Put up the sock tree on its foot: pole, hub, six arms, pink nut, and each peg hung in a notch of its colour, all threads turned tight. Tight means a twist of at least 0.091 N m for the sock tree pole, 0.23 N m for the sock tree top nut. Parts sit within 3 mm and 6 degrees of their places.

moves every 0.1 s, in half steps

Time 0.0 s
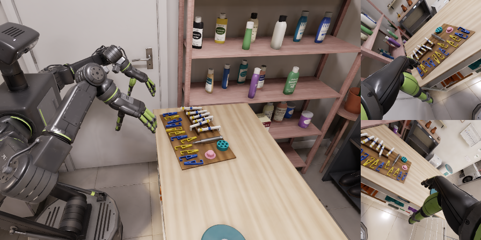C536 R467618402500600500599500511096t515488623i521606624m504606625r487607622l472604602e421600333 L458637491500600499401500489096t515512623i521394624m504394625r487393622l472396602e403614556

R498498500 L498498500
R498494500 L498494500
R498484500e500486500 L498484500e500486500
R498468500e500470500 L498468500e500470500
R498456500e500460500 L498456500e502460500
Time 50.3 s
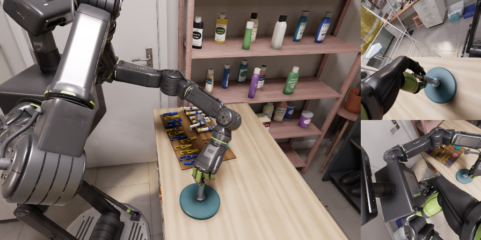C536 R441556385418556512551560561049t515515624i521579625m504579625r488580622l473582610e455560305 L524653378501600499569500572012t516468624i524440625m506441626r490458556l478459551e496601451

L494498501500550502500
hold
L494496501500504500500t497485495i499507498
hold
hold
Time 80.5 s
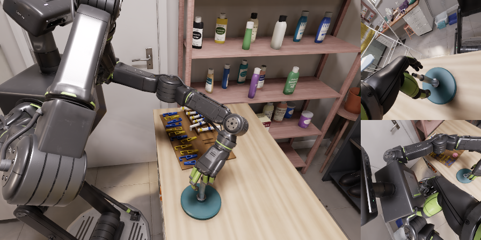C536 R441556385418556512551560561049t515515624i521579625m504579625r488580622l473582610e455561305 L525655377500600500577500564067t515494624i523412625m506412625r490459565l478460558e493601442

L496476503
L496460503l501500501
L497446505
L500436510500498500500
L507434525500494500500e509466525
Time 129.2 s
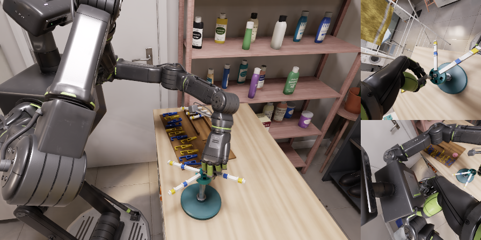C536 R441556385418556512551560561049t515515624i521579625m504579625r488580622l473582610e455561305 L530638373518598504545489589006t515463624i524443625m506442625r490458556l478459551e497596455

Le502494500
hold
hold
hold
L499498504493498497500
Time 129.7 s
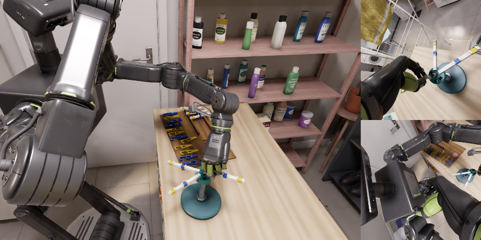C536 R441556385418556512551560561049t515515624i521579625m504579625r488580622l473582610e455561305 L530638373518598503545489589006t515463624i524443625m506442625r490458556l478459551e497595456

L499500506489496496500t502482493r500499499l500499500
L500504508489496496500
L499504506
L498502502
L496502499
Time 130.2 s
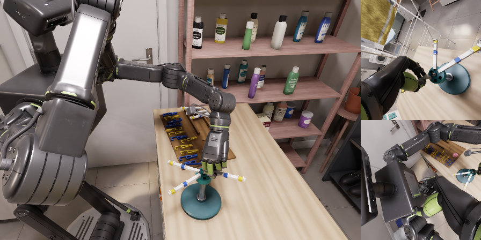C536 R441556385418556512551560561049t515515624i521579625m504579625r488580622l473582610e455561305 L531640374520598497542494590006t515463624i524443625m506442625r490457556l478458551e497597461

hold
L494500501498500500500
L496500503496500503500
L501502506497502505500
L503502506495502507500
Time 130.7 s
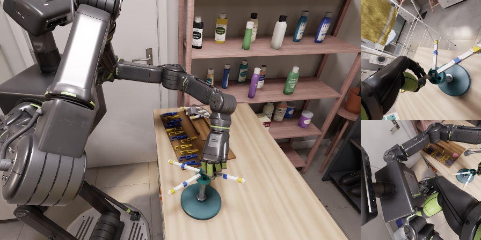C536 R441556385418556512551560561049t515515624i521579625m504579625r488580622l473582610e455561305 L531641374518598495543497590006t515463624i524443625m506442625r490457556l478458551e497599461

L501502504495500507500
hold
hold
hold
L500498502502502502500
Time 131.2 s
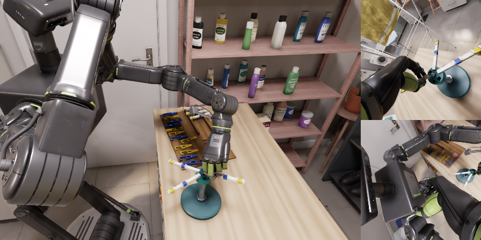C536 R441556385418556512551560561049t515515624i521579625m504579625r488580622l473582610e455561305 L531641374515599494543499590006t515463624i524443625m506442625r490457556l478458551e497600461

L502500500505506507500
L502504500503506507500
L500506500503502504500
L498508502
L499508504
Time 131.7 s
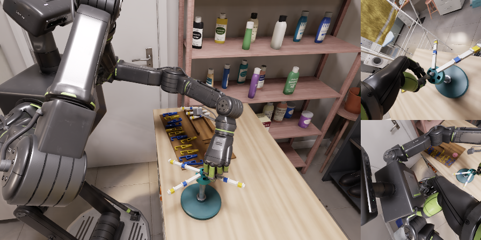C536 R441556385418556512551560561049t515515624i521579625m504579625r488580622l473582610e455561305 L531643373511599497546498589006t515463624i524443625m506442625r490457556l478458551e497600456

L499508504
L498508502
L498506502
L498502502
hold
hold
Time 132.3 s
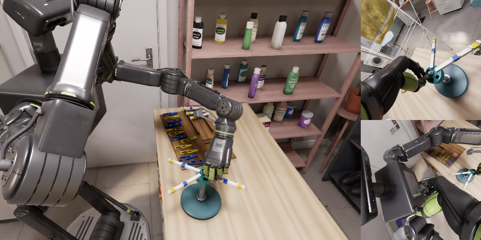C536 R441556385418556512551560561049t515515624i521579625m504579625r488580622l473582610e455561305 L532645374511599497546498589006t515463624i524443625m506442625r490457556l478458551e496601456

Lt501491497i499505498m500505498
Lt501500500i500501500m500501500
Lt500502500i500498500m500498500
Lt500504500i500495500m500495500
hold
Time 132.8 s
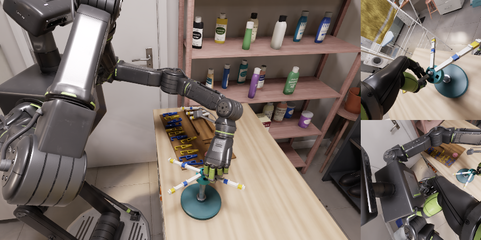C536 R441556385418556512551560561049t515515624i521579625m504579625r488580622l473582610e455561305 L532645374511599497546498589010t515466624i524442625m506441625r490457556l478458551e496601456

Lm500498500
Li500497501
Li500497501
hold
Li501497501
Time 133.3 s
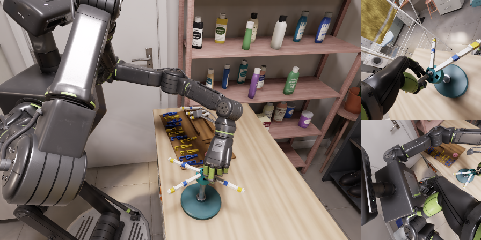C536 R441556385418556512551560561049t515515624i521579625m504579625r488580622l473582610e455561305 L532645374511599497546498589015t515468624i523438625m506438625r490457556l478458551e496601456

L498490502
L498474502i501497501
L497458517498492498500t500501500i500499500m500499500r500501502l500501501
L495448546498476498500i500501499r500502506l501502505e509474569
L497456578499460494500r500501504l501501503e503478611
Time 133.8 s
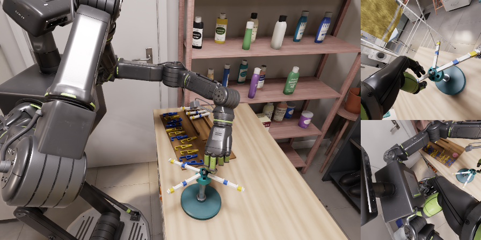C536 R441556384418556512551560561049t515515624i521579625m504579625r488580622l473582610e455561305 L532636380512599498534498594017t515469624i524437625m506437625r490459559l478460554e498597464

L496478603496448491500r500503504l501501505e490492638
L496500613493440487500r500501505l501501504
L493512609491436483500
L491516602486436482500l500501502
L492518597482438483500r500500502l500500501
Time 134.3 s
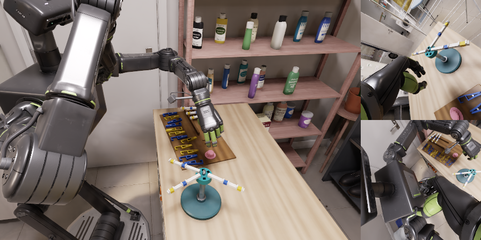C536 R441556385418556512551560561049t515515624i521579625m504579625r488580622l473582610e455561305 L532638410528596499477507597017t515469624i524437625m506437625r490460565l479461559e489597502

L494520593480438483500l500500501
L495520591479436484500r500500501
L497518588477436486500
L498518586475438489500
L500518586474438491500
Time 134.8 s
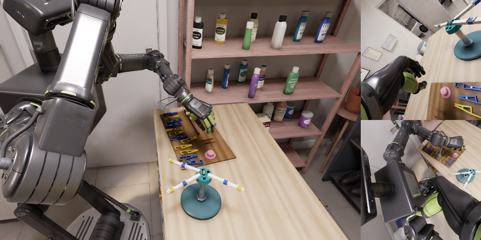C536 R441556385418556512551560561049t515515624i521579625m504579625r488580622l473582610e455561305 L531643434540592498430532564017t515469624i524437625m506437625r490460566l479461560e472606523

L500518586473438495500
L500518584473438499500
L500518584474438501500e466508523
L500518584473438505500
L500518584473436507500
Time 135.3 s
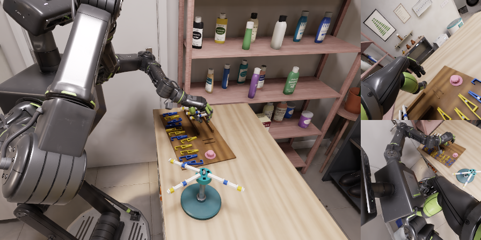C536 R441556385418556512551561561049t515515624i521579625m504579625r488580622l473582610e455561305 L532649458539592498408539503017t515469624i524437625m506437625r490460566l479461560e459610531

L500516584476436511500
L502518583476438515500
L502518583479438516500
L500518584481438518500
L502518585483438520500e506496497
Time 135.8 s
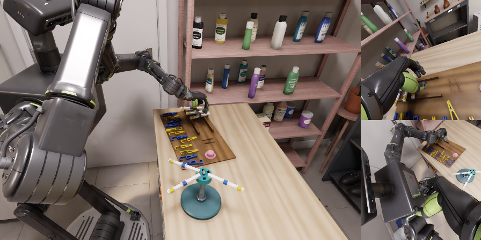C536 R441556385418556512551561561049t515515624i521579625m504579625r488580622l473582610e455561305 L532655482526597497420520443017t515469624i524437625m506437625r490460566l479461560e456611533

L503518587488436521500e511494496
L501518589490436522500
L502520591492436522500
L502522595496436519500
L501526602497436517500
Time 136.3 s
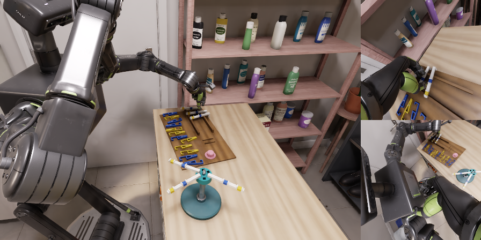C536 R441556385418556512551561561049t515515624i521579625m504579625r488580622l473582610e455561305 L533662509507600499467501406017t515469624i524437625m506437625r490460566l479461560e459611532

L501528600499442515500
L500530592500450510500
L499530569503464504500
L499530537502480500500
L499520515502492500500
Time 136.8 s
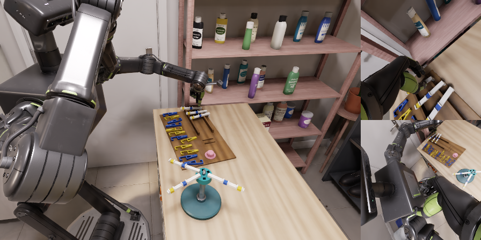C536 R441556385418556512551561561049t515515624i521579625m504579625r488580622l473582610e455561305 L534671527501600500501500400017t515469624i524437625m506437625r490460566l479461560e461614529

hold
hold
hold
hold
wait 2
L499496494
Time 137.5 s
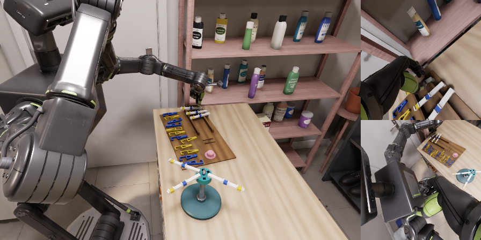C536 R441556385418556512551561561049t515515624i521579625m504579625r488580622l473582610e455561305 L534672528500600500502500400017t515469624i524437625m506437625r490460566l479461560e461614529

hold
hold
hold
L495506497500500498500
L495514497498498498500
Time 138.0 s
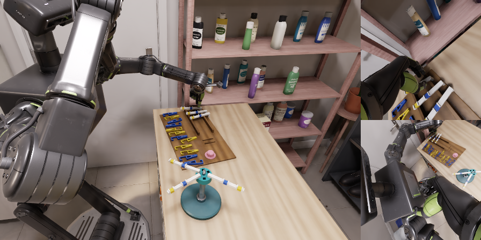C536 R441556385418556512551561561049t515515624i521579625m504579625r488580622l473582610e455561305 L533673527501600500502500400017t515469624i524437625m506437625r490460566l479461560e461615529

L497516496
L498516498
L498516498e502500498
L498512498
L498504498
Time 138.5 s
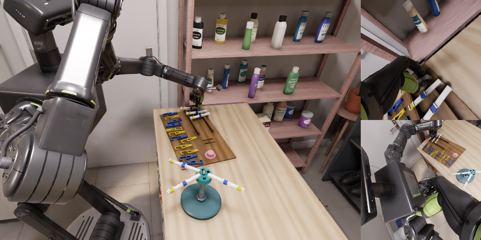C536 R441556385418556512551561561049t515515624i521579625m504579625r488580622l473582610e455561305 L533677527501600499502499400017t515469624i524437625m506437625r490460566l479461560e462616528

L498500498
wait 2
Lt500496500i499503500m500504500
hold
Lt500496500i500503500m500504500
Lt500496500i500504500m500504500
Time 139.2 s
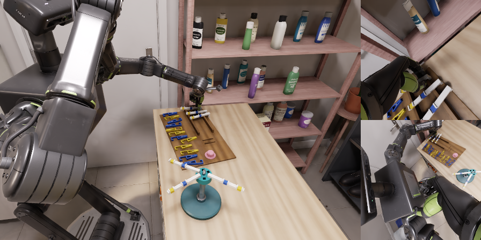C536 R441556385418556512551561561049t515515624i521579625m504579625r488580622l473582610e455561305 L534678527501600499502499400011t515466624i524439625m506440625r490460566l479461560e462616528

Lt500496500i500504500m500505500
Lt500501500i500505500m500499500
Lt500499500i500501500m500501500
Lt501491497i499504499m500504498r500500499l500500499
Lt502482494i498506497m500508496r500500497l501500497
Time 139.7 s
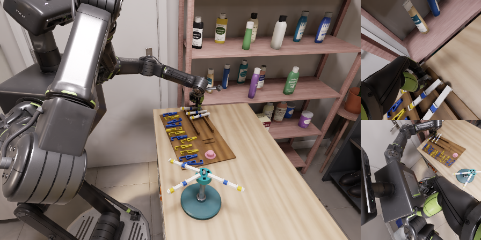C536 R441556385418556512551561561049t515515624i521579625m504579625r488580622l473582610e455561305 L534678527501600499502499400009t515465625i524441626m506442626r490460566l479461559e462616528

Lt502478492i498509496m500510495
L496490499t502480492r500500497
L496474499i498510497r500500497l501500497
L498454490500506500500
L497440474500514500500t502487496i498506498m499508497r500500497
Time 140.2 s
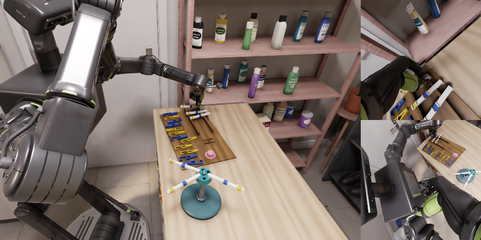C536 R441556385418556512551561561049t515515624i521579625m504579625r488580622l473582610e455561305 L533674527501600499502499400006t515463624i524442625m507442625r490460562l479461555e461614529

L496438456500522500500r500500497l500500498
L494444440502530500500l500500498
L494454428502534500500m499507497r500499498l500499498
L494466426500536500500t502485495i499507498
L494472426500536500500t501486495r499499499l500499499
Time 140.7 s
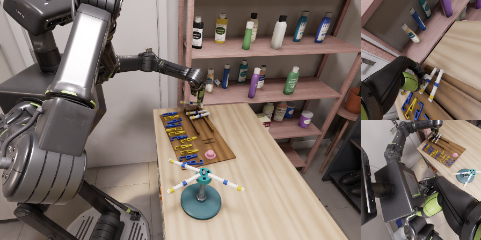C536 R441556385418556512551561561049t515515624i521579625m504579625r488580622l473582610e455561305 L532659510501600500472500404006t515463624i523442625m507443625r491460558l479460552e461611530

L494474426502536500500r499499499l500499499e513494493
L494476426502536500500
L494478426500536500500
L494480426500536500500r500499499l500499499
L496480425502536500500
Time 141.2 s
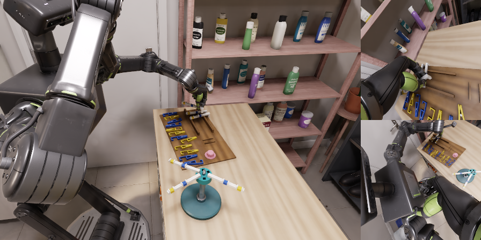C536 R441556385418556512551561561049t515515624i521579625m504579625r488580622l473582610e455561305 L531653489502600501441502419006t515463624i523442626m507442625r490459557l478459551e465611527

L495480423502534502500
L493480422502534502500r500498499
L493480420502536502500e530500474
L494480418502536502500e533498469
L493480414503536504500e537498462
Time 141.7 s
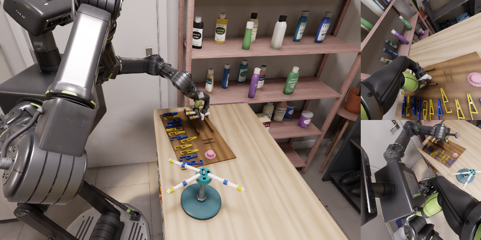C536 R441556385418556512551561561049t515515624i521579625m504579625r488580622l473582610e455561305 L530648468501600503417503444006t515463624i523442626m507442625r490457556l478458551e473612520

L493480410503536504500
L491478404503534504500
L493478400503532504500
L492478398503530504500e547494430
L492478398503526504500e549470427
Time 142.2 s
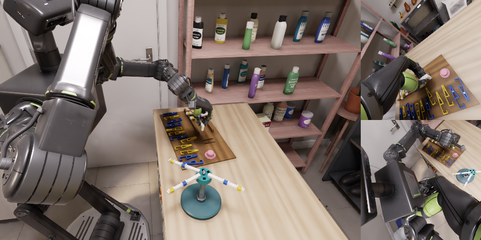C536 R441556385418556512551561561049t515515624i521579625m504579625r488580622l473582610e455561305 L528643441499600507404501473006t515463624i523442626m507442625r490457556l478458551e485612504

L492478398503524506500e549446425
L492478398503520506500e544436424
L492480398503516504500t501485494i499507497m499508496e537438419
L492480398503514504500t501483494i499508497m499509496e529450411
L492480398503512504500t502481493i499509497m499510495e520472406
